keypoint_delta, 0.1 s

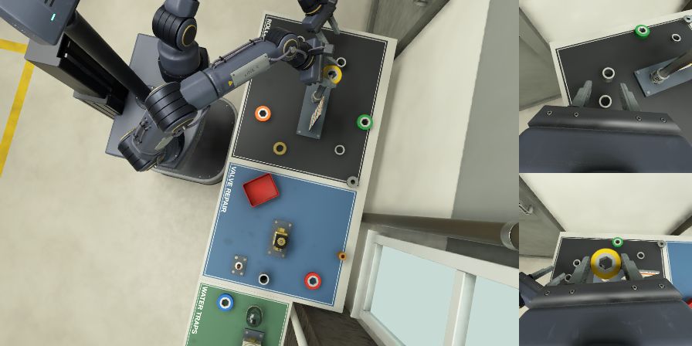R 211 963 381, 71 71 -6, -8 0 -100, 57. L 249 1134 579, 57 71 -42, -60 0 -80, 51. Base. Camera 1252, 0 100 9, 100 0 0

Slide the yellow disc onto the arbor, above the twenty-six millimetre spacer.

R501505513498501496500501508 L500500500 B500500500
